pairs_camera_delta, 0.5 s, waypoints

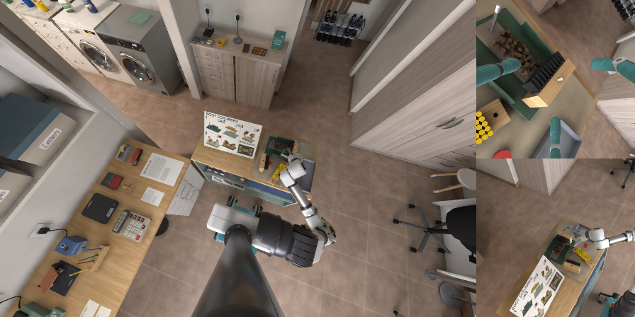R 383 -62 1095, 24 -41 88, 96 -1 -27, 104, tips 0 -58 199, 51 29 199, -51 29 199. Base. Camera 1185, 0 -36 -93

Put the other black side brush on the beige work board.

position x=+34 y=-4 z=+29 rotation rx=+5.0 ry=-7.1 rz=+17.6 grip=-1 thumb thumb_x=+0 thumb_y=+0 thumb_z=+0 index index_x=+0 index_y=+0 index_z=+0 middle middle_x=+0 middle_y=+0 middle_z=+0 | base forward=+0 left=+0 turn_left=+0.0
